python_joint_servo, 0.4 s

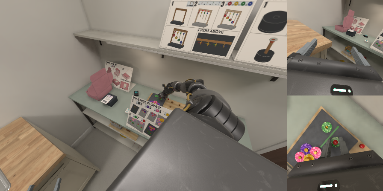R joints 26 64 -56 50 -27 -2 -92, 458 -736 60, 43 -18 -88, -38 -93 1, 26. L joints 15 51 -75 93 38 14 -136, 489 256 162, 82 -58 -7, -58 -81 -5, 110. Torso joints 946. Base. Head -48 45. Camera 105 -61 824, 47 -53 -71, -74 -67 0
right.servo_j([0.454, 1.114, -0.972, 0.871, -0.471, -0.029, -1.598])
right.gripper.move(0.026)
left.servo_j([0.257, 0.888, -1.307, 1.622, 0.657, 0.236, -2.367])
left.gripper.move(0.110)
torso.move(0.946)
base.move(0.000, 0.000, 0.000)
head.move(-0.837, 0.785)

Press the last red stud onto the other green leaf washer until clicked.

right.servo_j([0.357, 1.205, -0.892, 1.022, -0.469, -0.192, -1.332])
left.servo_j([0.258, 0.887, -1.307, 1.622, 0.656, 0.235, -2.367])
